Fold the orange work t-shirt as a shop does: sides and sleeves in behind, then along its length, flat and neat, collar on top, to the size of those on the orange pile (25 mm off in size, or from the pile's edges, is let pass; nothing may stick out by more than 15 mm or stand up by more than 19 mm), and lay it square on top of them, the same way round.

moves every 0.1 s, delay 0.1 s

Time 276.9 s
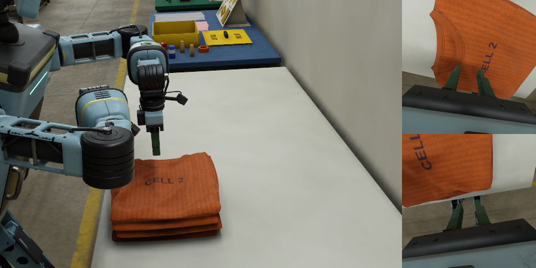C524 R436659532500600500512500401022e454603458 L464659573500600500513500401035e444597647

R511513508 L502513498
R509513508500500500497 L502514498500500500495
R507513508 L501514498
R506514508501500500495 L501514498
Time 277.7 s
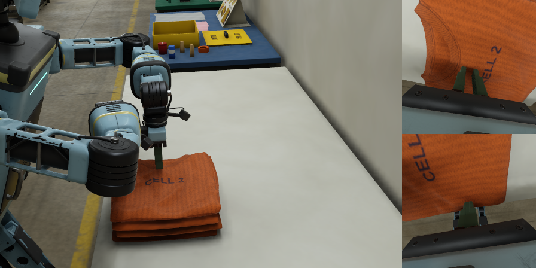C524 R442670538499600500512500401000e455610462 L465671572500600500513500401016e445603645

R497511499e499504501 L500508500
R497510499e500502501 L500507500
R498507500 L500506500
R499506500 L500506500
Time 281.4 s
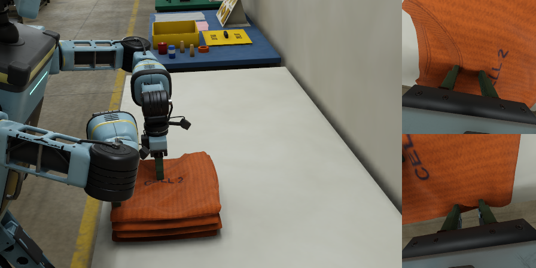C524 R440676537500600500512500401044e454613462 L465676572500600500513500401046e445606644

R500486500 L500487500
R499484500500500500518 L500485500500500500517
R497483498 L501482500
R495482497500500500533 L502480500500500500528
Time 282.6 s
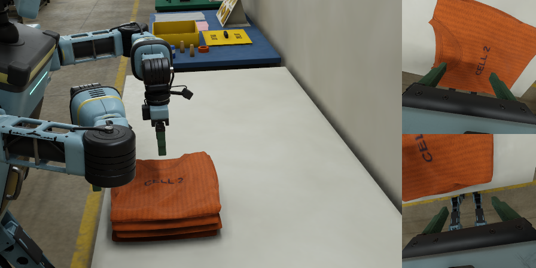C524 R430656532500600500512500401100e455603459 L468653571500600500513500401100e445594645

hold
hold
R507498493 L496498505
R514496485 L491496510
R519494479 L487494514
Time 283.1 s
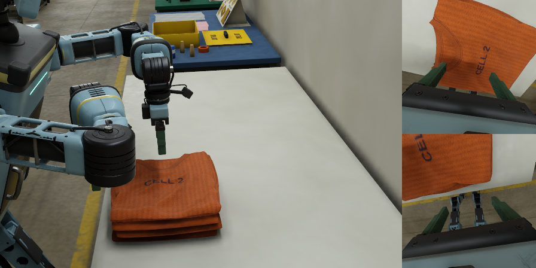C524 R431656531500600500512500401100e455602458 L468653572500600500513500401100e445594645

R523493476e488491468 L484494516
R526492473500500499500 L483493518
R527491472 L482493519
R526492473 L483493518
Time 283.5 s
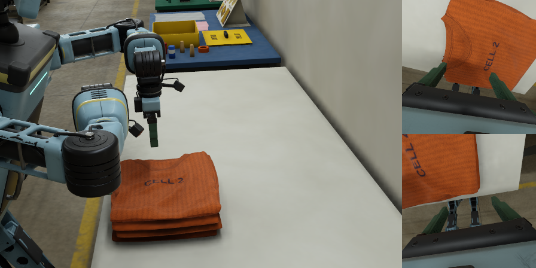C524 R440653521500600500512500401100e449599444 L461650579500600500513500401100e441593653

R524493475 L484493517
R521493478 L487494515
R517494482 L489495512
R510497490 L494497507
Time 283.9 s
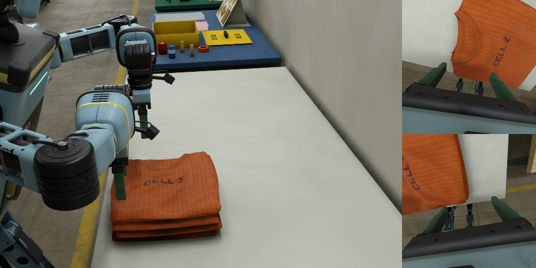C524 R450649509500600501512501401100e442598433 L455647586500600500513500401100e435592661

hold
L500501500
R500501500 L500501500
hold
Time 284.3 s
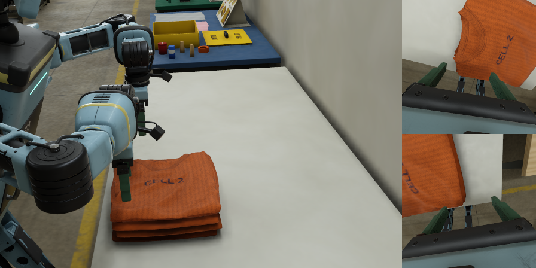C524 R452649507500600500512500401100e440597431 L453646588500600500513500401100e434591662

hold
L509500497500500500497e504496495
L520500494500500500494
L527501491
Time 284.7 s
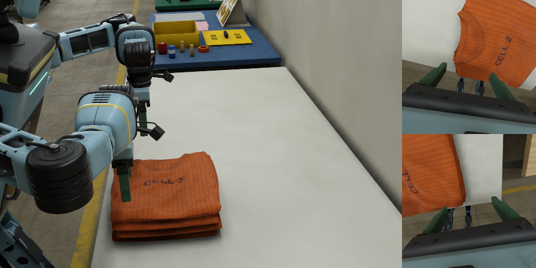C524 R452649507500600500512500401100e440597431 L456646587500600500513500401094e434591662

L530502490500501500496
L534504489
L537505488500500499495
L539507487
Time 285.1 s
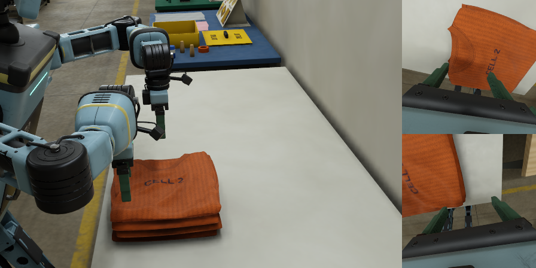C524 R452649507500600500512500401100e440597431 L469648582499600500512500401085e440592655

L541508487499501500494e515502474
L543509487
R500500500 L543510488500501499491
L541514488
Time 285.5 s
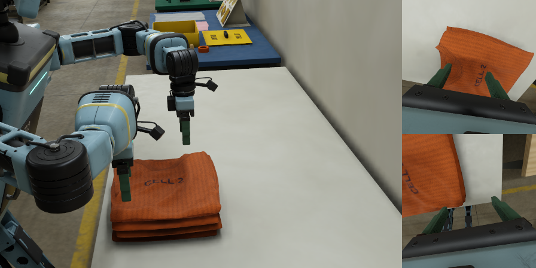C524 R452649507500600500512500401100e440597431 L487651576499600500511500401072e446593643

L540515489500501499493
L538517489
L535518490500501499494
L532519492
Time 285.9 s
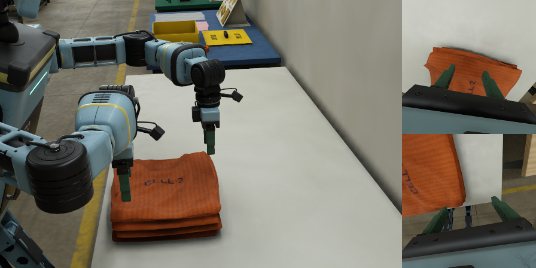C524 R452649507500600500512500401100e440597431 L503658571499600500510500401057e451598629

L529518493500501499495
L525516493
L520514494
L511508497
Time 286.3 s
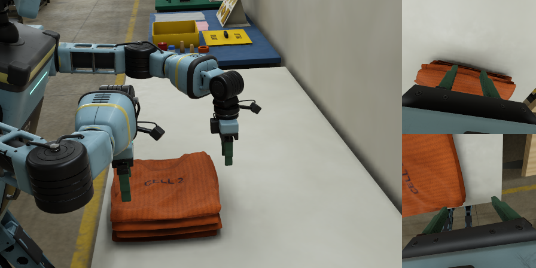C524 R452649507500600500512500401100e440597431 L515665568499600500509500400052e453602615

L504503499
hold
hold
R494502505500500499496 L499502501
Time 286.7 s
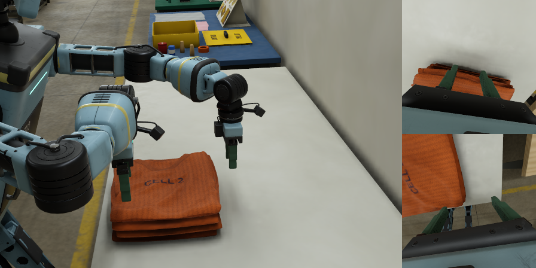C524 R452649507500600500512500401100e440597431 L517666567500600500509500400052e453604610

R487503510500501498492 L499503502
R483504514500501497500 L498504503499500501500
R481505516500501497494 L498504503
R480507519501501496500 L498505502500500501500
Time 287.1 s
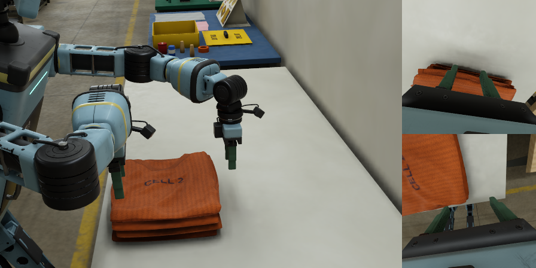C524 R447650511504600500511500401086e443598434 L516668568499600500509500400052e453604611

R479508521501500496494e514501524 L498506502500500501500
R479509522501500496500 L497506503500500502500
R479510524500501495493 L497507504e500500502
R479511526500501495500 L497507503500500501500
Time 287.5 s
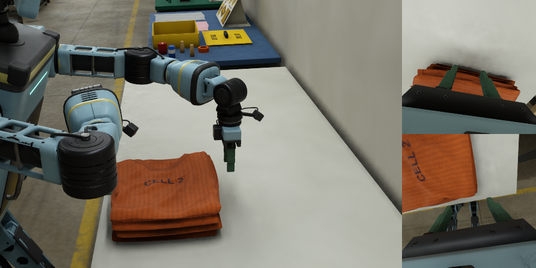C524 R439654521510599501510500401074e449599444 L515670569497600500509500400052e453606612

R480512528501501495493 L497507503500500501500
R482513530501501495500 L497507502500500502500
R483513531501501494493 L498507502
R484514534501500494500 L498508502500500501500
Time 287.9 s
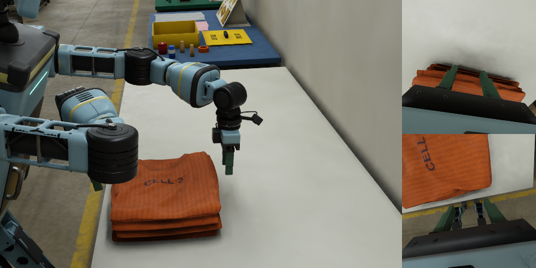C524 R431659534518598501508499400060e456603462 L514673570495600500509500400052e453606612

R485515535501500493494 L497508503500500502500
R488516535501500493500e499509552 L497507502
R490516532501500494495 L498507501500500502500
R494516526501500494500 L498507502
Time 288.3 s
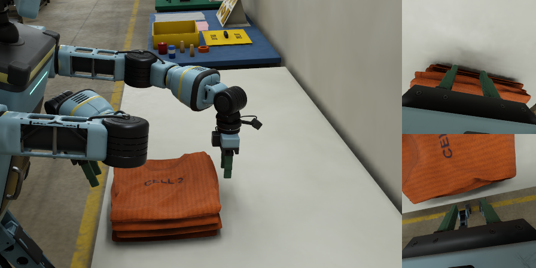C524 R426666549528596501508499400048e458608485 L513676571493600500509501400052e452608612

R498517520500500495500 L498507501500500501500
R501519514500499496500 L498506501500500501500
R503520510501499497496 L499505501
R504520507501500497500 L499504501500500501500
